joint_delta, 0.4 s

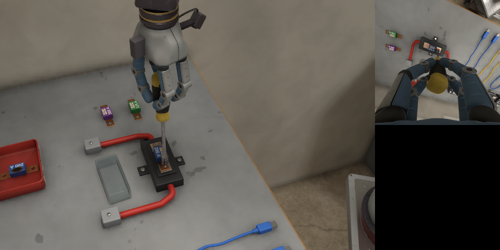R joints -3 12 94 0 73 -141, 815 28 230, 2 0 -100, -81 59 -1, 6, tips 18 -11 147, 18 11 147, -18 11 147, -18 -11 147. Torso joints 307. Base. Camera 643 572 715, 16 -69 -70, -97 -23 0

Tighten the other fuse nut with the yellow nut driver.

R500502507500492500494t500503499i500492497m500494498r500509497 B500500500
